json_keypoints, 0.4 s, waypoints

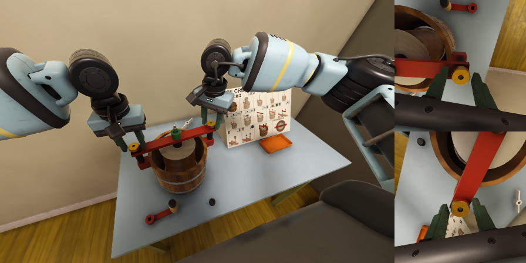R 518 -176 241, 0 -1 -100, 76 66 -1, 41. L 492 81 243, 0 0 -100, 6 100 0, 42. Base. Head -18 45. Camera 201 -24 547, 67 -21 -71, -30 -95 0
{"right": {"points": [517.9, -174.2, 360.9, 494.8, -195.6, 241.1, 541.1, -155.5, 240.6]}, "left": {"points": [491.7, 81.4, 363.3, 493.4, 111.6, 243.1, 489.6, 50.1, 243.4]}, "base": [0.0, 0.0, 0.000], "head": [-0.306, 0.786]}

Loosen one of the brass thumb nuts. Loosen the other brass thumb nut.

{"right": {"points": [518.1, -174.8, 361.6, 487.9, -169.5, 241.6, 548.1, -180.9, 241.6]}, "left": {"points": [490.6, 81.7, 363.9, 516.3, 98.9, 244.0, 465.8, 63.6, 243.9]}, "base": [-0.7, 0.0, 0.000]}
